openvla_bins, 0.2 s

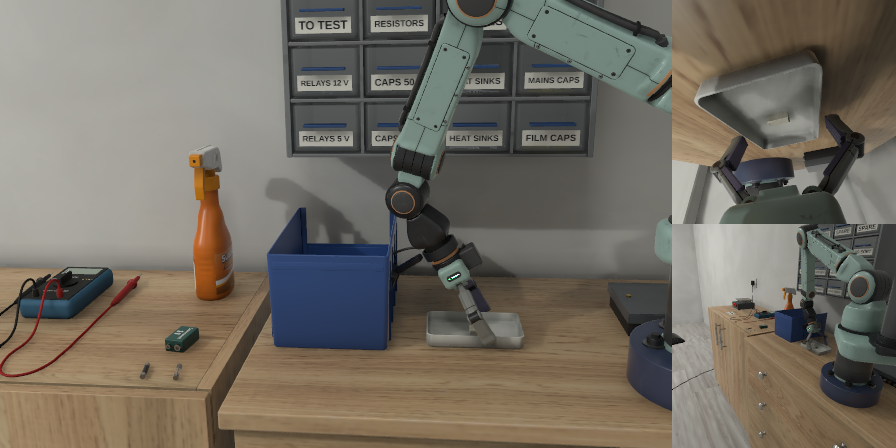R 196 132 968, 53 83 16, 13 -26 96, 92. Camera 403, -2 -96 -27

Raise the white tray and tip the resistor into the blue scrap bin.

128 128 128 128 128 128 211
